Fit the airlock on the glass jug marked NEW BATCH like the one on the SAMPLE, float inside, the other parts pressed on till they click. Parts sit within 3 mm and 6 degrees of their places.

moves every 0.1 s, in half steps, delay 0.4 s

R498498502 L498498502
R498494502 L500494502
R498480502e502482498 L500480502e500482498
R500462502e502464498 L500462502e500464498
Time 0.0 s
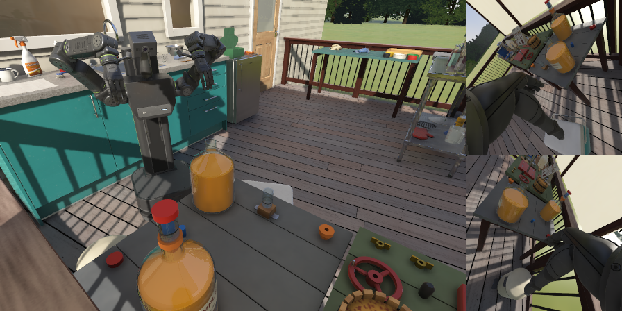C531 R392572481500600500546500411081t513490603i518589604m503590605r489590602l476588586e315545534 L465575530500600500454500589080t513510603i518411604m503410605r489410602l476412586e475546622

R500442502e504448498 L498444502e500448498
R500432502e506442500 L498432502e498442496
R498434502e504442500 L498434502e498442496
R498438502e504444500 L498438502e498444498
R498444502e502446498 L498444502e500446498
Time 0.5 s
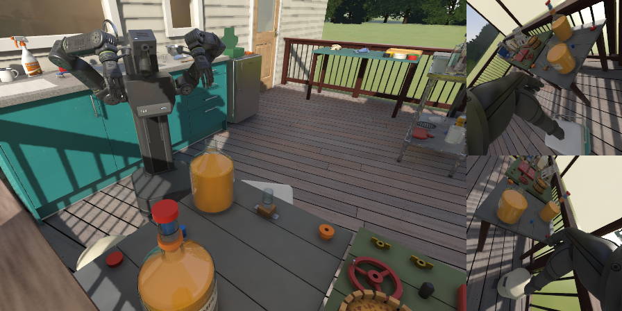C531 R392566481500600500546500411081t513490603i518589604m503590605r489590602l476588586e315541534 L465568530500600500454500589080t513510603i518411604m503410605r489410602l476412586e475541622

R500456502e498448498 L500454502e502448500
R500472502e498462496 L500472502e504462500
hold
hold
hold
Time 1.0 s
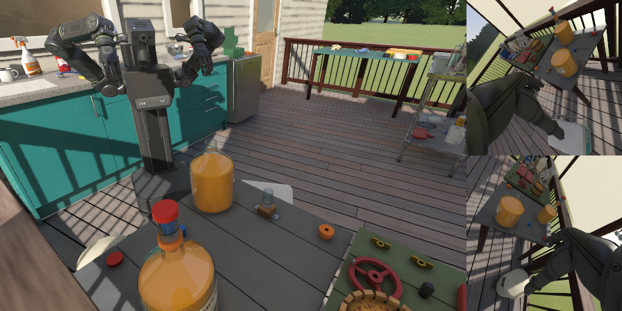C531 R392555481500600500546500411081t513490603i518589604m503590605r489590602l476588586e315529534 L465557530500600500454500589080t513510603i518411604m503410605r489410602l476412586e475530622

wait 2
B502501499
B507503495
B515505489
B524508484
B532511479
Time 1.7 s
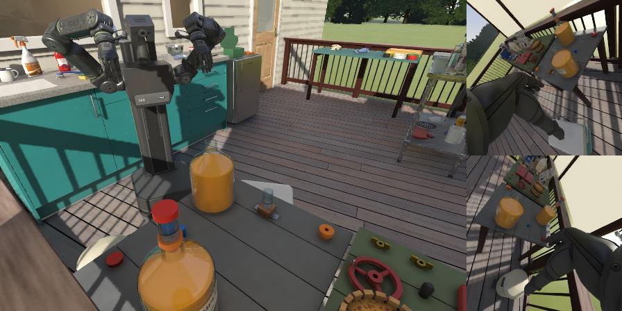C531 R392554481500600500546500411081t513490603i518589604m503590605r489590602l476588586e315527533 L465556530500600500454500589080t513510603i518411604m503410605r489410602l476412586e476527622

B539513474
B545514469
B550516466
B554517463
B557518461
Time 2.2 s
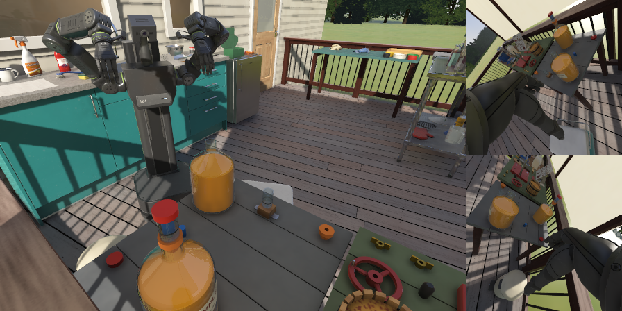C531 R394554469500600500540500408081t513490603i518589604m503590605r489590602l476588586e320527527 L469556513500600500460500592080t513510603i518411604m503410605r489410602l476412586e486527604

B559519459
B560519459
B560519459
B559518460
B556518462
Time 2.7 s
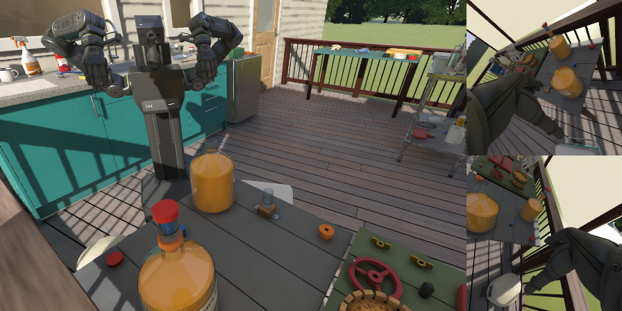C531 R393554445500600500527500404081t513490603i518589604m503590605r489590602l476588586e328527512 L474556478500600500473500596080t513510603i518411604m503410605r489410602l476412586e503527566

B552517464
B547515467
B542513472
B535512476
B528510481
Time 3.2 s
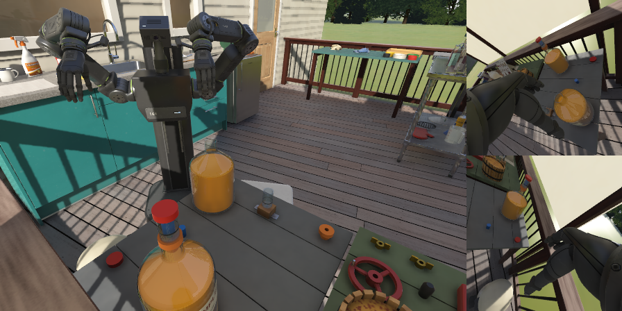C531 R389554419500600500512500401081t513490603i518589604m503590605r489590602l476588586e334527496 L474556440500600500488500599080t513510603i518411604m503410605r489410602l476412586e516527523

B520507486
B512504492
hold
hold
hold
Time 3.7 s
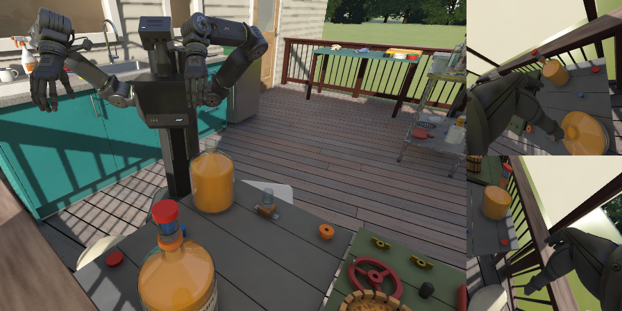C531 R385554405500600500504500400081t513490603i518589604m503590605r489590602l476588586e337527486 L471556418500600500496500600080t513510603i518411604m503410605r489410602l476412586e520527498

hold
hold
hold
Lr500503501
Li501500500m501500500r500520500l501510505
